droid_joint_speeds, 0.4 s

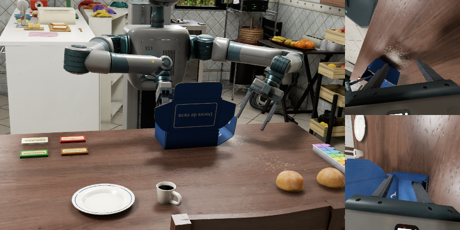R joints 94 28 -96 127 57 -95 17, 591 -96 65, 57 -8 -82, -81 11 -57, 68. L joints 83 62 -78 107 104 -70 5, 599 265 76, 15 -50 -86, 64 71 -30, 100. Torso joints 516. Base. Camera 2174 -563 672, -90 28 -32, 28 96 5

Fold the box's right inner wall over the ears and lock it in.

[-0.02, 0.00, -0.01, 0.00, -0.03, 0.01, 0.01, 0.49, 0.00, 0.00, 0.00, 0.00, 0.00, 0.00, 0.00, 0.22, 0.000, 0.000, 0.000, 0.000]
